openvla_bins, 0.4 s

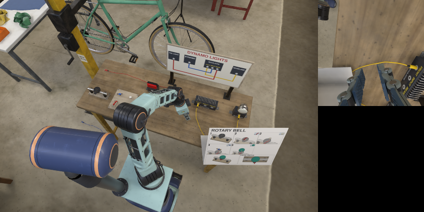R 176 58 1148, 36 44 83, -18 -84 52, 28. Base. Camera 2066, -4 -47 -88

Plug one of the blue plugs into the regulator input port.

117 133 144 133 123 131 52 128 128 128
